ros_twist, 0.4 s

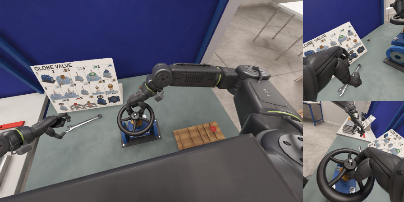R 332 3 230, -41 12 -90, 28 96 0, 22, tips 10 21 104, 13 59 105, 3 53 104, -9 36 47, -19 35 42. L 359 303 190, 0 -40 -92, -93 33 -14, 25, tips 13 -13 90, 13 -66 91, 6 -36 62, -8 -33 56, -18 -33 50. Base. Head -13 58. Camera 120 -15 667, 51 -12 -85, -23 -97 0

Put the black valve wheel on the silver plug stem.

right_twist: {linear: {x: -0.003, y: 0.001, z: -0.016}, angular: {x: 0.00, y: 0.00, z: 0.00}}
right_gripper: {position: 0.023}
right_thumb: {thumb_x: -0.018, thumb_y: -0.097, thumb_z: 0.046}
right_index: {index_x: -0.010, index_y: 0.070, index_z: 0.027}
right_middle: {middle_x: -0.003, middle_y: 0.035, middle_z: 0.015}
right_ring: {ring_x: 0.000, ring_y: 0.000, ring_z: 0.000}
right_little: {little_x: 0.000, little_y: 0.000, little_z: 0.000}
left_twist: {linear: {x: 0.000, y: 0.000, z: 0.000}, angular: {x: 0.00, y: 0.00, z: 0.00}}
left_gripper: {position: 0.026}
left_thumb: {thumb_x: 0.000, thumb_y: 0.000, thumb_z: 0.000}
left_index: {index_x: 0.000, index_y: 0.000, index_z: 0.000}
left_middle: {middle_x: 0.000, middle_y: 0.000, middle_z: 0.000}
left_ring: {ring_x: 0.000, ring_y: 0.000, ring_z: 0.000}
left_little: {little_x: 0.000, little_y: 0.000, little_z: 0.000}
cmd_vel: {linear: {x: 0.000, y: 0.000}, angular: {z: 0.000}}
head: {pan: 0.00, tilt: 0.00}
